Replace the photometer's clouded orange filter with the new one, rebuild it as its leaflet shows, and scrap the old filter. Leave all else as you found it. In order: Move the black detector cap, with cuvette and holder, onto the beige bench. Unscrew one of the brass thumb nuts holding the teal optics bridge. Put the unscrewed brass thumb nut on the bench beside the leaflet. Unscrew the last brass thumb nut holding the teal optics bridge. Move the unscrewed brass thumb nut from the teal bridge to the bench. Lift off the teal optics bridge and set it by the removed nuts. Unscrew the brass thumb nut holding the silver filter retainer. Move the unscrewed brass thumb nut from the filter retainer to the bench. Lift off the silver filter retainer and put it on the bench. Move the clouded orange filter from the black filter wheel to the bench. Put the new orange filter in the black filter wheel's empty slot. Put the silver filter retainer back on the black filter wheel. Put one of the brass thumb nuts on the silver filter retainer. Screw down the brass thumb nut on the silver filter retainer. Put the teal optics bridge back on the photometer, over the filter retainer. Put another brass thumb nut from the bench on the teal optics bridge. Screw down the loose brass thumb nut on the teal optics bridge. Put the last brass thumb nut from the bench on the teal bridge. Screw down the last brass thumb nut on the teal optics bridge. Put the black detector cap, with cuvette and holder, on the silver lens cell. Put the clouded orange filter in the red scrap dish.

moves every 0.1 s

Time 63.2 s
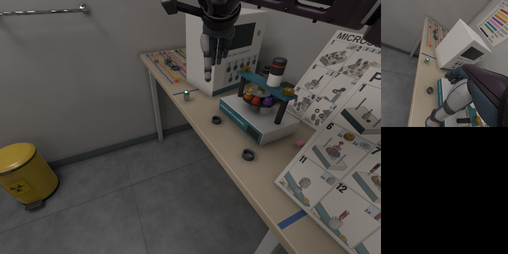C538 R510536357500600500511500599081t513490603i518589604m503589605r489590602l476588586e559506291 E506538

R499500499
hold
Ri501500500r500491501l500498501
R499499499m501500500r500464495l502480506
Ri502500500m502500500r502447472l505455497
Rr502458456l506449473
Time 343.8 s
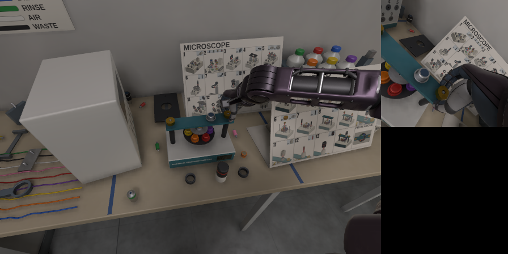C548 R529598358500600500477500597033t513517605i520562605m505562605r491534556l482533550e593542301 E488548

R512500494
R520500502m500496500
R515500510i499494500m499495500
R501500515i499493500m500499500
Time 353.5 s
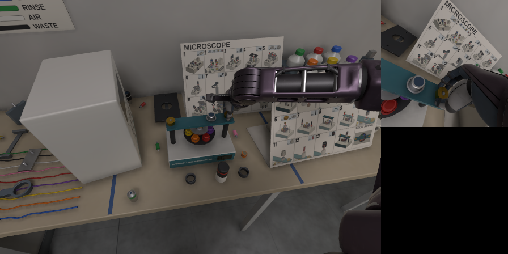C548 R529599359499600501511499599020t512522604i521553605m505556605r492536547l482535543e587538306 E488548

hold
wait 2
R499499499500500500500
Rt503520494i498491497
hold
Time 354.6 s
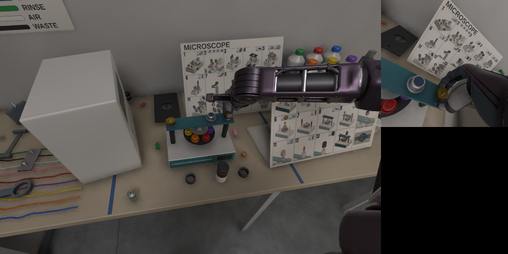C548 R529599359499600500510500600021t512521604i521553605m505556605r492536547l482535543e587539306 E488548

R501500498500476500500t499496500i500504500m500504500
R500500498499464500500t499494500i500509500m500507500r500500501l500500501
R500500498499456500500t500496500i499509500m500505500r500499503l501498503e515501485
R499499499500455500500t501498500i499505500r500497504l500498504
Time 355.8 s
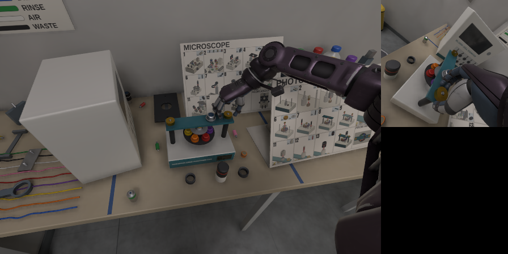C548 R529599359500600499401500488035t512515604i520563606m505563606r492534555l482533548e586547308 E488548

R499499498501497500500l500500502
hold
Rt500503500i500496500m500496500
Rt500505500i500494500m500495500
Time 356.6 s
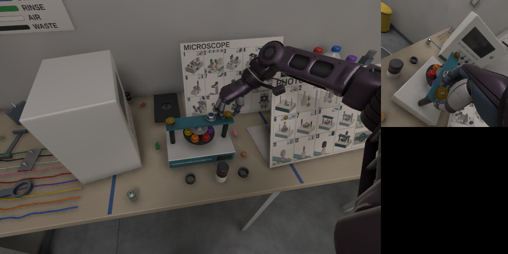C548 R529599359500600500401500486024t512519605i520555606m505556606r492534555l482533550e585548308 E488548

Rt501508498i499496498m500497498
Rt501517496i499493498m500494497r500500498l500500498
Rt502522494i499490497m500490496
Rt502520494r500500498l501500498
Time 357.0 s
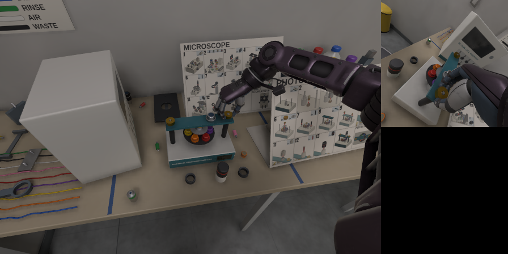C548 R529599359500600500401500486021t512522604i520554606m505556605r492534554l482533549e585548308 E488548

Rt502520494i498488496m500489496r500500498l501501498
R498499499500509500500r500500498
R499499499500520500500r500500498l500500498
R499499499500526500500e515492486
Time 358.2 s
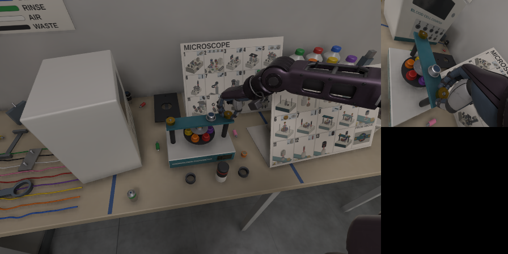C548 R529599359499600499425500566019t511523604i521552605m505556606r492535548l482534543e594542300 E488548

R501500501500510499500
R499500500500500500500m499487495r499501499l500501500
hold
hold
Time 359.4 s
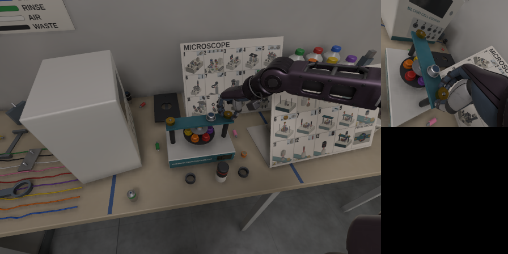C548 R529599359499600499426500568025t511519604i521555605m505559606r491536547l482535543e594542299 E488548

Rt501493500i500512500m501506500r501497503l501498503
Rt501497500i499507500r500498505l501498505
Rr500499503l500500503
Rr500500502l500500502
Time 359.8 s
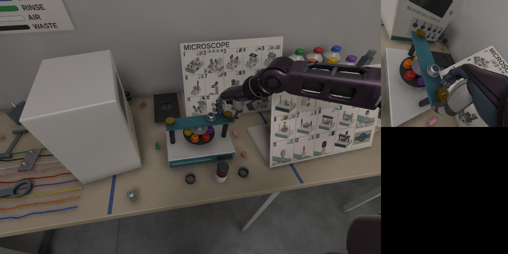C548 R529599359499600499427500568039t512513604i520565605m505565606r492533551l482533547e594542299 E488548

Ri500499500r500500502l500500501
Rl500500501
Rr500500502l500500501
Rt500499500i500501500m500501500r500500502l500500501
R499492498t500495500i500505500m500505500
R499481497l501500501
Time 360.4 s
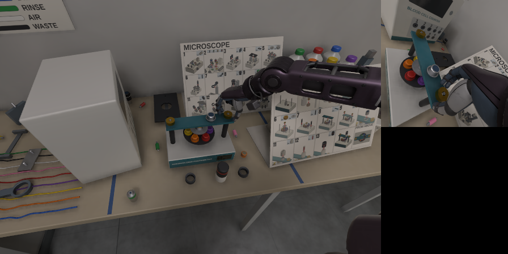C548 R529598358499600499426500568041t512513604i520566605m505566606r492533555l482533549e594541299 E488548

R498480489500498500500
R496490478500497500500
R495503466500495499500
R494514458500493499500
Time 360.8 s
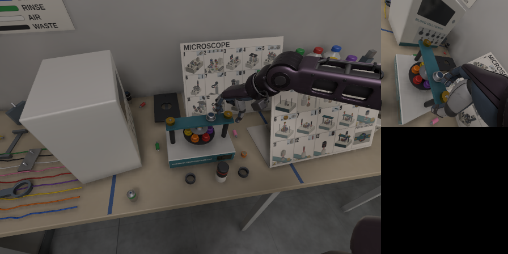C548 R528593352499600500424500565047t512509604i520569605m506569606r492533555l482533550e598541295 E488548

R493523456500492500500
R493528457500491500500e509510488
R494529462500492500500
R495526469500495500500
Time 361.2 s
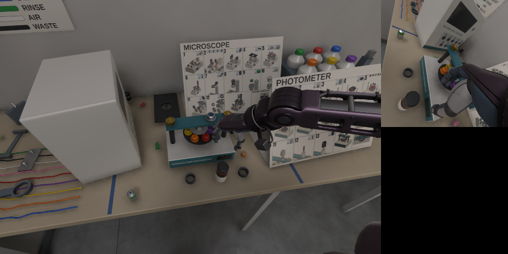C548 R525605332500600500416500555048t512509604i520569605m506569606r492533555l482533550e602546290 E488548

R496523477500497500500
R497519486
R498512493
hold
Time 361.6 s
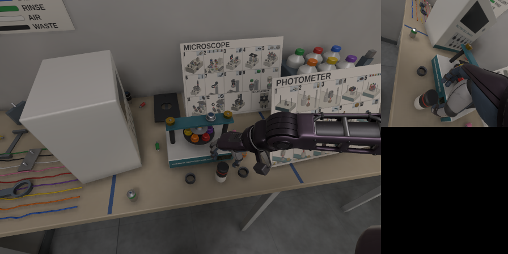C548 R524612325500600501415500553048t512509604i520569605m506569606r492533555l482533550e603549289 E488548

R499501499
hold
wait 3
R499499501
hold
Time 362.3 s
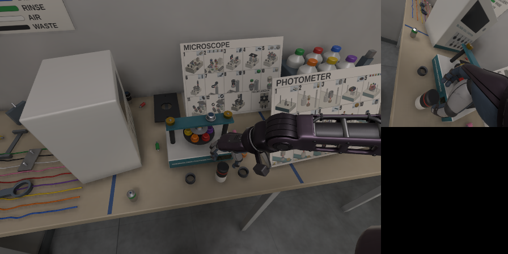C548 R524613325500600500415500553048t512509604i520569605m506569606r492533555l482533550e603549289 E488548

hold
R499502499
R499511498
R499521498499499500500
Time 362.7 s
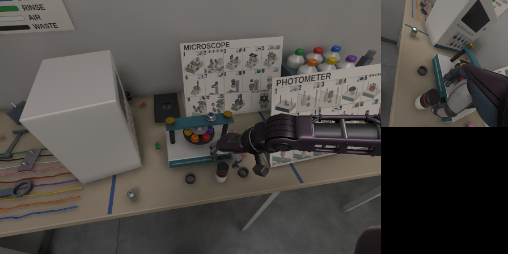C548 R524615325500600500415500553048t512509604i520569605m506569606r492533555l482533550e603550289 E488548

R499526498
R499526499
R499521499
R499516499
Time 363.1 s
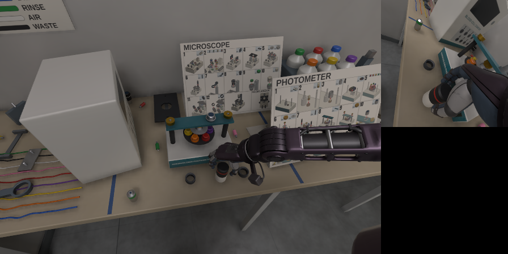C548 R524625325500600499414500552048t512509604i520569605m506569606r492533555l482533550e601553292 E488548

R499509499
hold
hold
Rt501506500i500495500m500494500
hold
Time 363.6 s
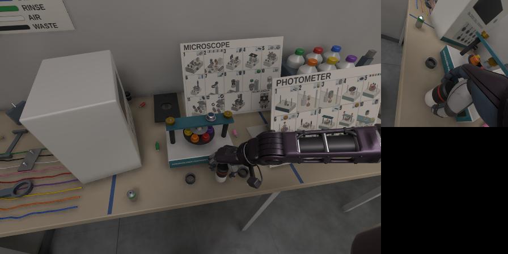C548 R524628325500600499414500552045t512510604i520568605m505568606r492533555l482533550e600554293 E488548

Rt500506500i500495500m500494500
Rt500504500i500495500m500494500
Rt500504500i500495500m500494500
Ri500495500m500494500
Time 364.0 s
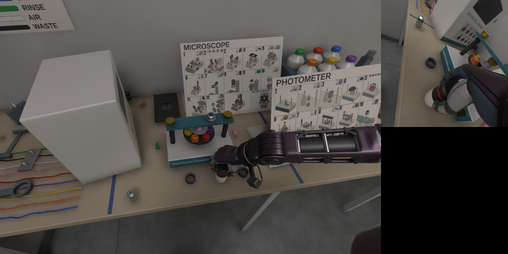C548 R524628325500600499414500552032t513516604i520561605m505561606r492533555l482533550e600554293 E488548

Rt500499500i500494500m500500499
Ri500494500
Rt500507499i500498499m500495498
Rt501516497i499496498m500491498r500500498l500500498
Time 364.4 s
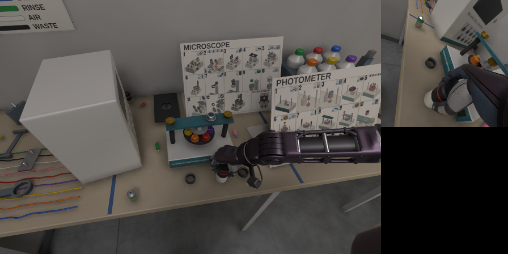C548 R524628325500600499414500552032t512514605i520557606m506560605r492533555l482533550e600554293 E488548

Rt501513498i499498499m500494499
Rt501513498i499496499m499494499r500500497
Rt501514498i499495499m499492498l501500498
Rt501514497r500500498
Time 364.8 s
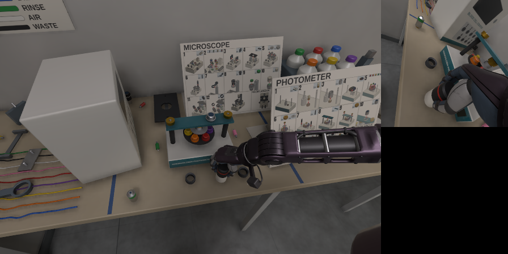C548 R524628325500600500414500552029t513517604i520558605m505559605r492533552l482533547e600554293 E488548

Rt501514497i499494498r500500498l500500498
Rr500500498l500500498
Rt501515497m500492497r500500498
Rr500500498l500501498
Ri499493499m500491497r500501498
R499497500t500516496
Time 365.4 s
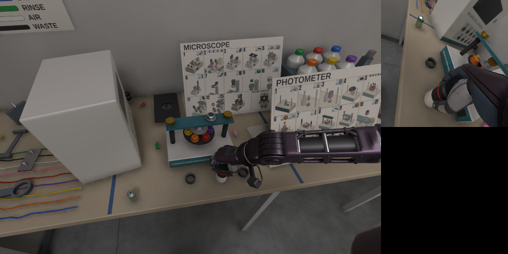C548 R524628325500600500414500552029t513517604i520558605m505559605r492533549l482534544e600554293 E488548

R499485500r500501499l500501499
R499470500500501500500t500517496r500501499e505486495
R498457502
R497449505500502499500t501518496i499492498m500490497r500501499
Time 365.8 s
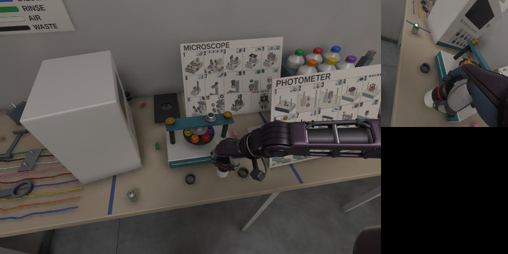C548 R524617326500600500415500553029t512517604i520558605m505559605r492535547l482535543e602550290 E488548

R496446510500503499500
R494447515500503500500r499501500
R492449522500502500500m500490496
R490453529500502500500e486477514
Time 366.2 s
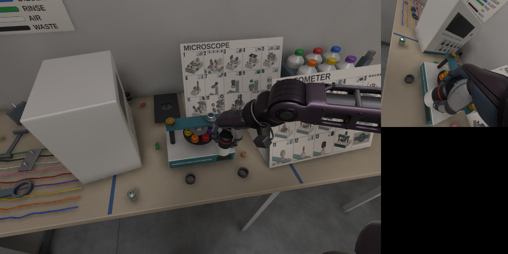C548 R522594332500600500417500556029t512517604i520558605m505559605r491536547l482535543e601542291 E488548

R488460536500503500500e482476518
R487468541500503500500
R487481541
R488493537
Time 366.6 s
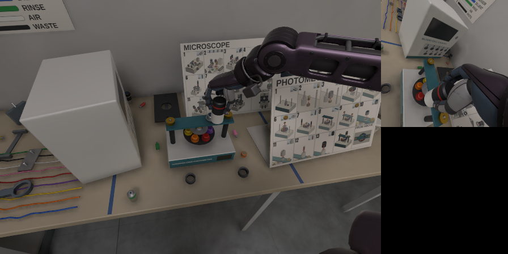C548 R517580349500600499419501559029t513517604i520558605m505558605r491536547l482535543e592534300 E488548

R492505526501501500500
R496512513
R499509504
R499503500
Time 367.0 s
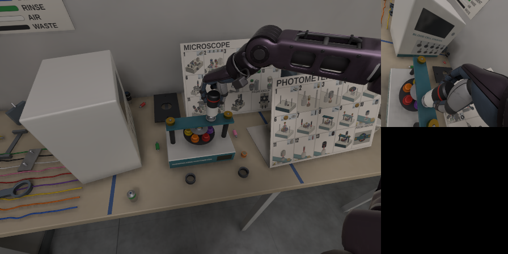C548 R515583356500600499419501559029t512517604i520558605m505558605r491536547l482535543e588535304 E488548

hold
hold
hold
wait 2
R500499498
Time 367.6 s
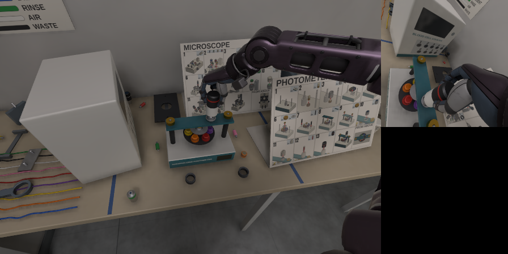C548 R515583357500600500419500559029t512517604i520558605m505558605r491536547l482535543e588535304 E488548

hold
hold
hold
R498500500
R498501501
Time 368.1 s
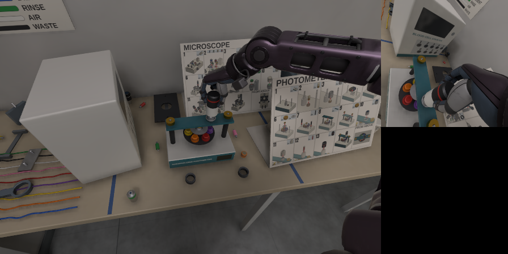C548 R515583357500600500420500559029t512517604i520558605m505558605r491536547l482535543e588535304 E488548

R498503500
R498504499
R499504499t500518495
R499504499
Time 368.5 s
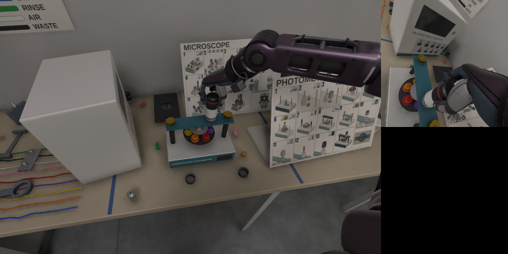C548 R515585357500600500419500559029t512517604i520558605m505559605r491536547l482535543e587535305 E488548

R499505499
R499505499
R499504499
R499504499e501499499
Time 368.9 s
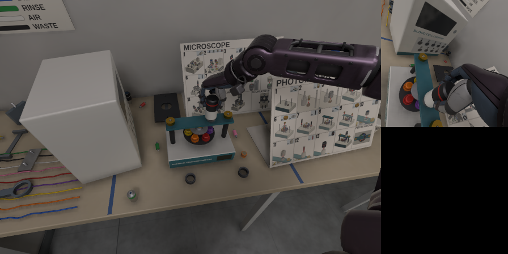C548 R515588357500600500419500559029t512517604i520558605m505559605r491536547l482535543e587536305 E488548

R500505499e501500499
R499504499
R499503499
hold
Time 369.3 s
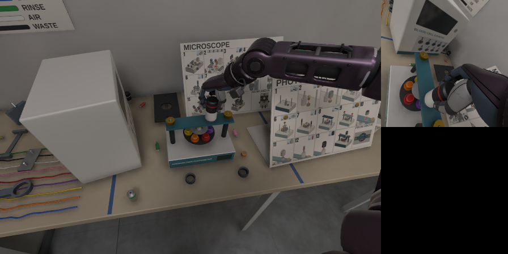C548 R515589357500600500420500559029t512517604i520557605m505558605r491536547l482535543e587536305 E488548

hold
R499499499
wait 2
R499500499
Rt501511498i500496499m500494498
Rt500502500i500499500m500499500
Rt500498500i500502500m500502500
Rt500497500i500504500m500504500
Rt500493500i500510500m500509500r500499501l500499501
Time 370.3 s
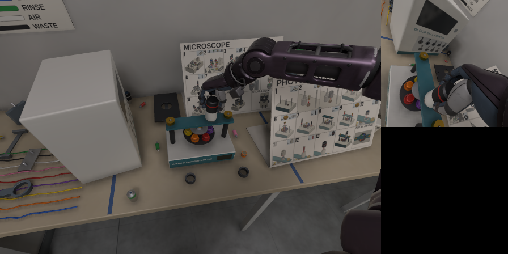C548 R515589357500600500420500559035t511513604i520561605m505562605r491536547l482535543e587536305 E488548

Rt501492500i500510500m500509500r500499504l500500502
Rt501496500r500499503l500499504
Rt501500500r500499506l500499502
Rl501498503
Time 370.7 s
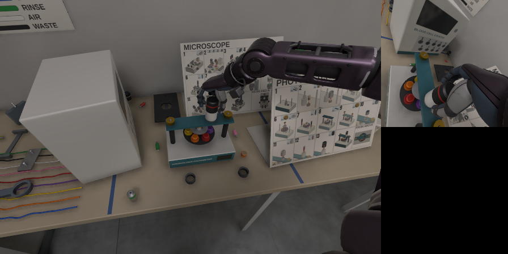C548 R515589357500600500419500559048t512508604i520569605m505570605r491534553l481534546e587536305 E488548

Rl501499503
R499495499r500500502l501499503
R499484499
R500473499500501500500l500500501
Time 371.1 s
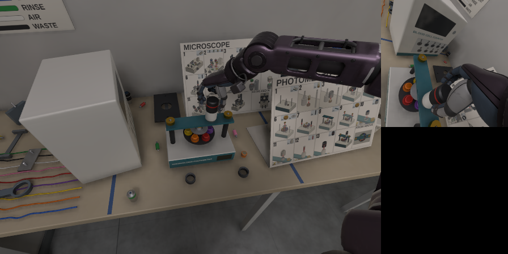C548 R515584357500600500420500559048t513509604i520569605m505570605r491534556l482532550e587535305 E488548

R502466498500503500500
R507468496500506500500
R517478493500510500500
R526493491500515500500
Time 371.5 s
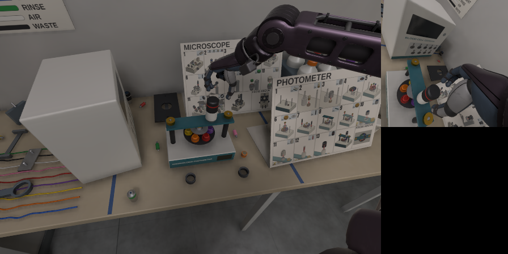C548 R520573355500600500427500569048t513509604i520569605m505570605r491534556l482533550e590532301 E488548

R534510489500521499500e524506476
R537524487500525499500e524512475
R535533487500526500500e521516477
R531539489500523500500e517519481
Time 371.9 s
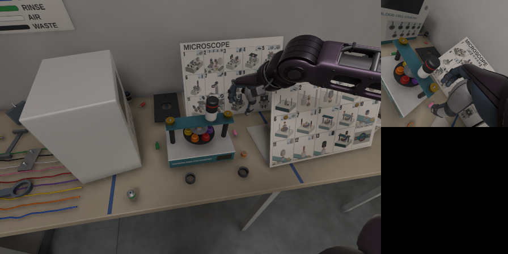C548 R534582351500600500452500588048t513509604i520569605m505570605r491534556l482533550e600536291 E488548

R525543491500517500500e514522485
R521547493500510499500e511523488
R517549494500504499500e507518491
R512548495e505517495
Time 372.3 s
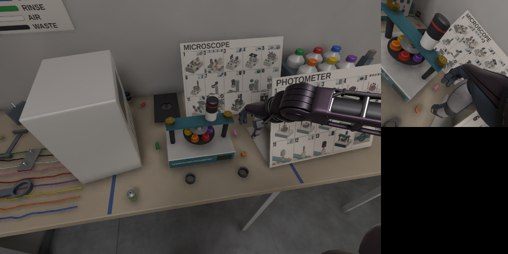C548 R545605348500600500468500595048t513509604i520569605m505570605r491534556l482533550e604545286 E488548

R508544496e502517499
R505539497e499512502
R502529499500500500500
R500521500
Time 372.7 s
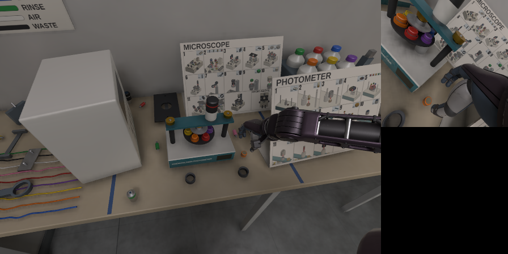C548 R547619347500600500468500595048t513509604i520569605m505570605r491534556l482533550e604550287 E488548

R500515499
R500510499
hold
hold
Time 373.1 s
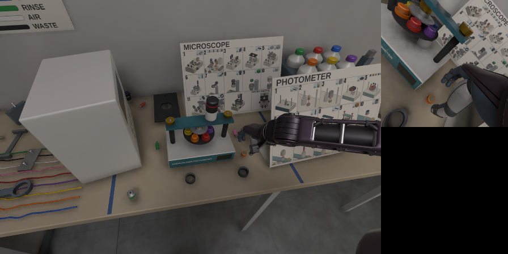C548 R547624347500600500468500595048t513509604i520569605m505570605r491534556l482533550e604552288 E488548

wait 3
R499499500
hold
hold
Rt500504500i500496500m501497500
R500501499t500505500i500495500m501495500
Rt500505500i500495500
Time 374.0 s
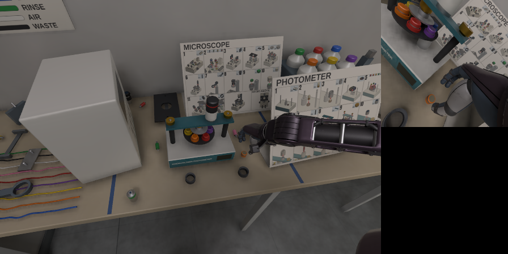C548 R547624347500600500468500595041t513513604i520565605m506566605r491534556l482533550e604552288 E488548

Rt500504500i500495500m500495500
Rt500504500i500496500m500495500
Rt500499500i500499500m499500500
Rt500505500i500497500m500498500r500500499
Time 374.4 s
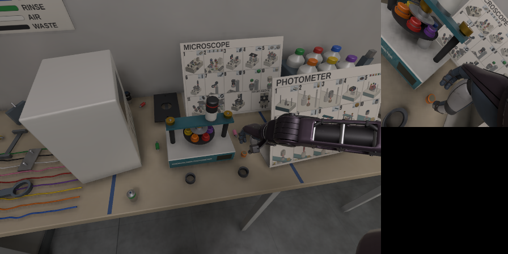C548 R547624347500600500468500595034t513515604i520561605m505563605r491534556l482533550e604552288 E488548

R499501500t500499500i500499500m499500500r501500500
R499508500t500507499i500497499m500496499r500500499
R499516499501500501500t499500500i500501500m501500500r500500501
R500519499t500507499i500497500m500497500r500500499
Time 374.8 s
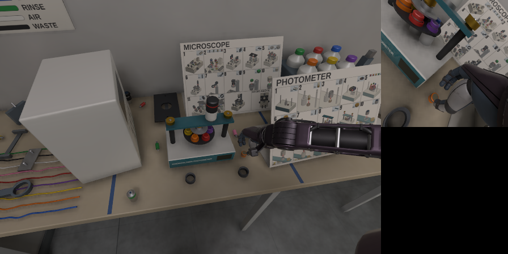C548 R547629347499600500468499595028t512519604i520560605m506560605r492534556l482533550e603553288 E488548

R500519500t500499501i500501501m500500501r500500501
R499516500i500501500r500501500
R499511499m500501500r500500501
R499505499
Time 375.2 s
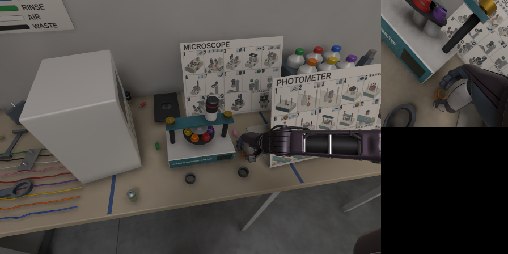C548 R547635347499600501468499595029t512519605i520560605m505560605r492534556l482533550e602556290 E488548

hold
hold
Rt500507499i500496500m500495500r500500499
hold
Rt500506500i500496500m500495500
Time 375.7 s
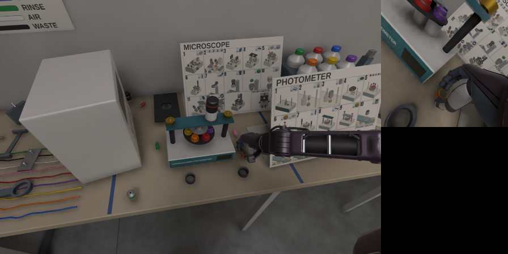C548 R547635347499600501468499595021t512523604i520557605m505557605r492534555l482533550e602556291 E488548

Rt500503500i500496500m500495500
Rt500503500i500496500m500495500
Rt500499500i500496500m500500499
Ri500495500m500501500
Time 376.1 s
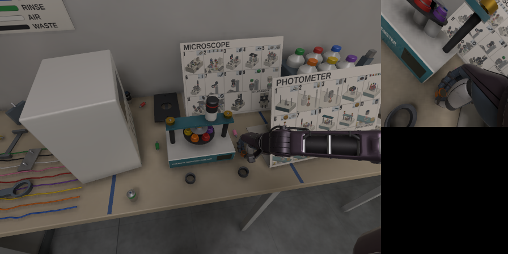C548 R547635347499600501468499595016t513525605i520553605m505554606r492534555l482533550e602556291 E488548

Ri500495500
Rt500503500i499500500m500499500
Rt501508498i499499499m500497499r500500499l500500499
Rr500500498l501500498
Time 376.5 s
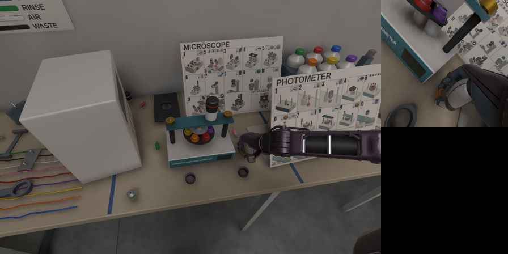C548 R547635347499600501468499595016t512524605i520551606m505554605r492534555l482533550e602556291 E488548

Rt501507498i500497499m500497499r500500497
Rt501507498i500496498l501500498
Rm500496498r500500498l500500498
Rt501507498i499495499r500500498l500500498
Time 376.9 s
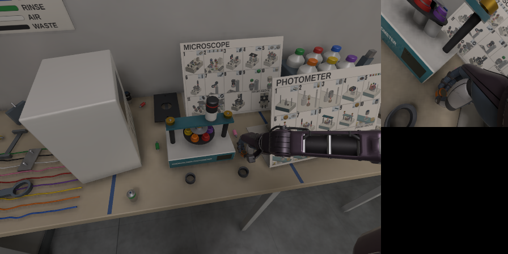C548 R547635347499600501468499595014t513526604i520551605m505554605r492534552l483533547e602556291 E488548

Ri499496499r500500498l500500498
hold
Rt500508498r500500498l500501498
E497500
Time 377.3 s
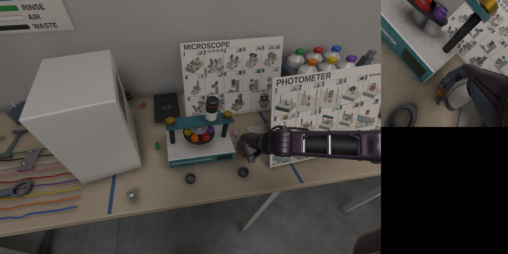C548 R547635347499600501468499595014t513526604i520551605m505553605r492533550l482533545e602556291 E488548

E481496
Rt501508498r500501499l500501499 E454489
E429483
E422481
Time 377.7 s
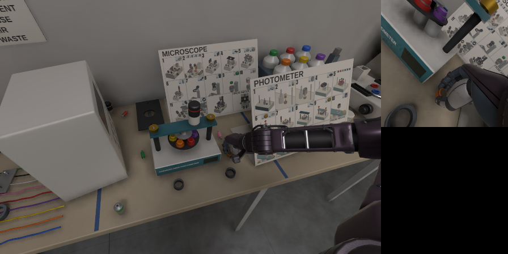C546 R530636352499600500454499589014t512526604i520551605m505553605r492534548l482534543e592557305 E479546

E438485
Rr499501499
hold
hold
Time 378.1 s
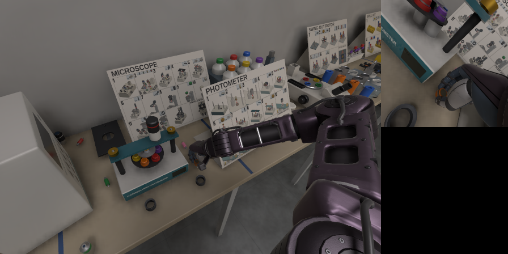C543 R504637355499600500437499577014t512526604i520551605m505553605r491535548l482535543e575557322 E467543

hold
hold
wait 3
Re504508496
Re506513494
